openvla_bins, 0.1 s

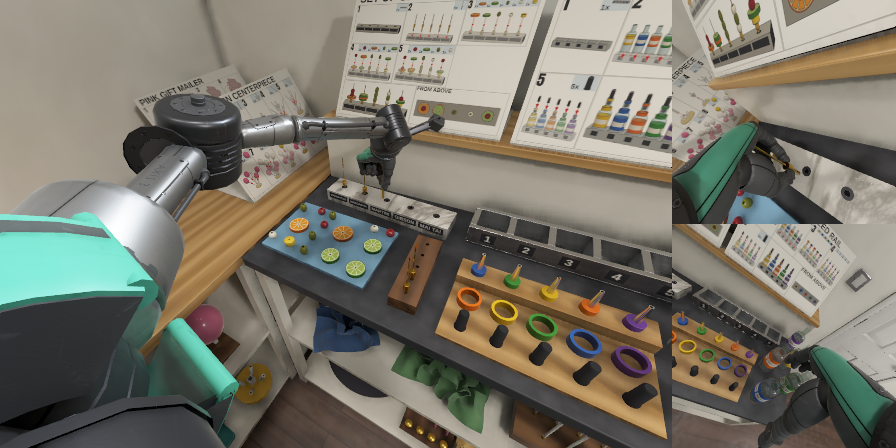R 403 92 198, 9 75 66, 65 -54 53, 96, tips 15 -12 123, 21 106 124, 4 106 125, -13 107 122, -28 104 102. L 120 -104 744, 16 72 67, 29 61 -73, 0, tips 15 -37 124, 16 -60 125, 7 -44 66, -10 -41 59, -21 -40 53. Base. Head 41 35. Camera 515, -9 -75 -66

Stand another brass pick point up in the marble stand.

128 128 128 128 128 128 255 128 128 128 128 128 128 128 128 128 128 128 128 128 128 128 130 128 129 128 128 128 0 128 128 128 128 128 128 128 128 128 128 128 128 128 128 128 128 128 128 128 128
